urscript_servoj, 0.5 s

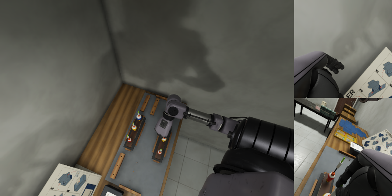R joints -23 34 122 69 -90 -72, 229 -276 206, -12 1 -99, -5 100 2, 0, tips 14 37 124, 21 51 126, 5 43 70, -11 41 62, -27 38 56. L joints 3 26 131 21 -94 17, 450 340 396, 0 0 -100, -100 0 0, 96, tips 15 12 123, 26 -105 124, 5 -106 125, -16 -106 122, -40 -102 103. Torso joints 751. Base. Head -54 60. Camera 199 -54 987, 29 -40 -87, -81 -58 0
servoj([-0.4094, 0.5878, 2.1370, 1.2033, -1.5656, -1.2572]) # right
rq_move(255) # right
set_thumb([0.014, 0.037, 0.124]) # right
set_index([0.021, 0.051, 0.126]) # right
set_middle([0.005, 0.043, 0.070]) # right
set_ring([-0.011, 0.041, 0.062]) # right
set_little([-0.027, 0.038, 0.056]) # right
servoj([0.0517, 0.4529, 2.2840, 0.3719, -1.6351, 0.2911]) # left
rq_move(0) # left
set_thumb([0.015, 0.012, 0.123]) # left
set_index([0.026, -0.105, 0.124]) # left
set_middle([0.005, -0.106, 0.125]) # left
set_ring([-0.016, -0.106, 0.122]) # left
set_little([-0.040, -0.102, 0.103]) # left
set_torso([0.751])
set_base([0.000, 0.000, 0.0000])
set_head([-0.9479, 1.0521])

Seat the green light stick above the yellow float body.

servoj([-0.4101, 0.5843, 2.1382, 1.2014, -1.5665, -1.2570]) # right
rq_move(254) # right
set_thumb([0.015, 0.042, 0.123]) # right
set_index([0.021, 0.047, 0.124]) # right
set_little([-0.027, 0.038, 0.057]) # right
set_base([0.000, 0.000, 0.0002])
